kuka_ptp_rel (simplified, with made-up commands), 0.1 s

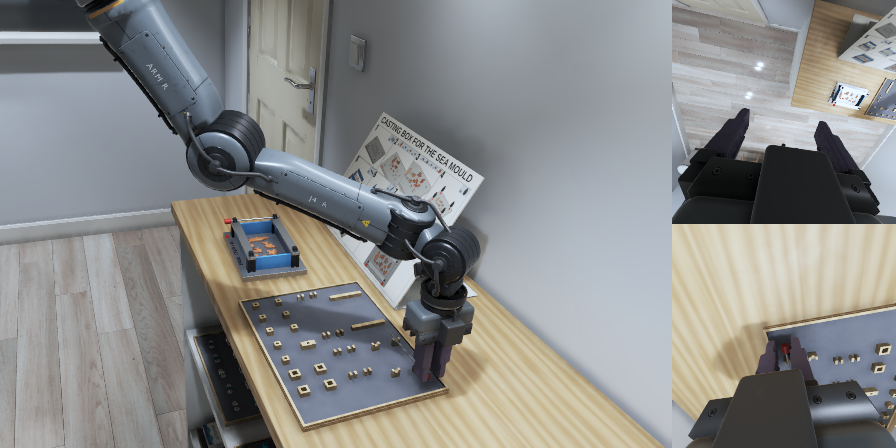R joints 27 10 31 50 25 -77 33, 487 -521 39, 0 0 -100, -100 0 0, 20. L joints 153 49 -142 106 -83 35 131, 440 374 555, 0 0 -100, 0 -100 0, 94. Torso joints 726. Base. Camera -6 -1152 665, 39 81 -44, 91 -40 8

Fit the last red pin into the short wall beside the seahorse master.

R: PTP_REL {A1 0.26, A2 0.04, A3 0.25, A4 -0.90, A5 -0.28, A6 0.70, A7 0.13}
